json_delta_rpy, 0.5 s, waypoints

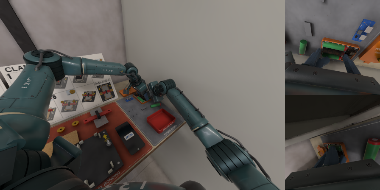R 583 219 35, 43 59 -68, -40 -55 -73, 0. L 565 248 30, 34 -18 -92, 47 88 0, 72. Base. Head 25 36. Camera 108 37 396, 74 35 -58, 43 -90 0

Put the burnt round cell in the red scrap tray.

{"right": {"position": {"x": 0.5, "y": 0.3, "z": -2.7}, "rotation": {"roll": -0.1, "pitch": 0.2, "yaw": -0.5}}, "left": {"position": {"x": 1.8, "y": 0.9, "z": -2.0}, "rotation": {"roll": -0.2, "pitch": 0.3, "yaw": -0.2}, "grip": 0.49}, "base": {"forward": -0.1, "left": -0.1, "turn_left": 0.0}, "head": {"pan": -0.1, "tilt": -0.1}}
